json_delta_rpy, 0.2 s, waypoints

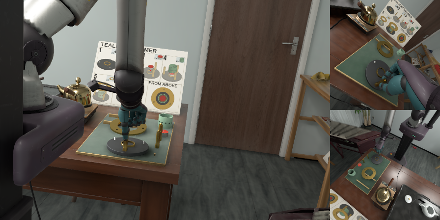R 470 -109 860, 5 0 -100, 99 10 4, 2, tips 15 35 125, 16 59 126, 7 45 70, -10 40 63, -22 41 56. Camera -585 -377 1271, 95 14 -28, 18 -98 11

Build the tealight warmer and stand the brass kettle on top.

{"arm": {"position": {"x": 0.2, "y": 0.1, "z": -0.2}, "grip": 0.07, "thumb": {"thumb_x": 1.3, "thumb_y": -4.1, "thumb_z": -0.5}, "index": {"index_x": -0.9, "index_y": 3.6, "index_z": -0.5}, "middle": {"middle_x": 0.0, "middle_y": -0.1, "middle_z": 0.0}, "ring": {"ring_x": -0.1, "ring_y": 0.5, "ring_z": -0.3}, "little": {"little_x": 0.4, "little_y": 0.0, "little_z": -0.4}}}
